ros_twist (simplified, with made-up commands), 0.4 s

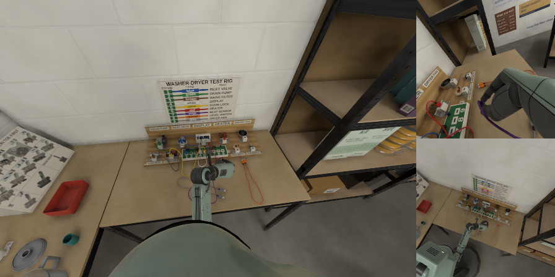R 530 -248 947, 76 -22 -62, -41 -89 -19, 0, tips 13 42 149, 23 69 151, 8 54 75, -13 51 67. Base. Head -17 46. Camera 107 -24 1627, 67 -20 -72, -29 -96 0

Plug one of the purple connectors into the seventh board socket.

twist: {linear: {x: 0.192, y: 0.039, z: -0.036}, angular: {x: -0.12, y: 0.19, z: 0.11}}
gripper: {position: 0.000}
thumb: {thumb_x: 0.000, thumb_y: 0.000, thumb_z: 0.000}
index: {index_x: 0.000, index_y: 0.000, index_z: 0.000}
middle: {middle_x: 0.000, middle_y: 0.000, middle_z: 0.000}
ring: {ring_x: 0.000, ring_y: 0.000, ring_z: 0.000}
cmd_vel: {linear: {x: 0.000, y: 0.000}, angular: {z: 0.000}}
head: {pan: 0.00, tilt: 0.00}
